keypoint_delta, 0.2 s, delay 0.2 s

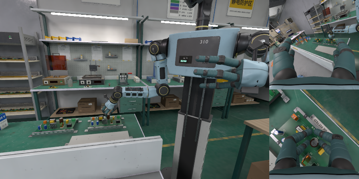R -207 425 889, -44 85 29, 55 0 84, 2, tips 19 -12 128, 19 7 127, -19 18 130, -19 -18 130. L 205 47 377, -82 7 57, 54 43 72, 112, tips 19 66 131, 19 -66 131, -19 -66 131, -19 66 131. Base. Camera 500, 0 25 97, 100 -2 0

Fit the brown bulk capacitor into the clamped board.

R500502500502500504497500496t500500500i500500500m500488496r500512496 L500500500500500500500500500 B500500500
